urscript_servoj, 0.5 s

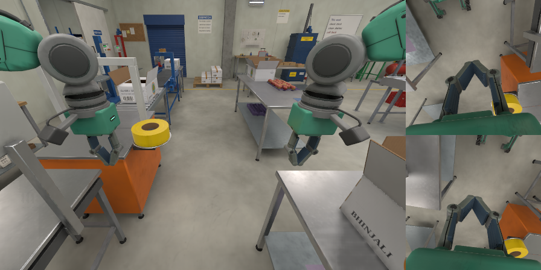R joints 156 22 30 114 -36 -58 43, 425 -220 1185, 0 0 -100, 1 100 0, 0. L joints 143 35 48 114 -52 -71 57, 424 219 1185, 0 0 -100, 1 100 0, 0. Torso joints 403. Base. Head 0 31. Camera 132 1 1430, 86 0 -52, 0 -100 0
servoj([2.7182, 0.3839, 0.5210, 1.9975, -0.6283, -1.0159, 0.7461]) # right
rq_move(255) # right
servoj([2.5027, 0.6079, 0.8457, 1.9948, -0.9157, -1.2423, 0.9889]) # left
rq_move(255) # left
set_torso([0.403])
set_base([0.000, 0.000, 0.0000])
set_head([0.0010, 0.5392])

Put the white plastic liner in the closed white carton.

servoj([2.7159, 0.3826, 0.5218, 1.9949, -0.6276, -1.0169, 0.7456]) # right
servoj([2.5013, 0.6081, 0.8453, 1.9929, -0.9157, -1.2427, 0.9870]) # left
set_base([0.149, 0.001, 0.0031])
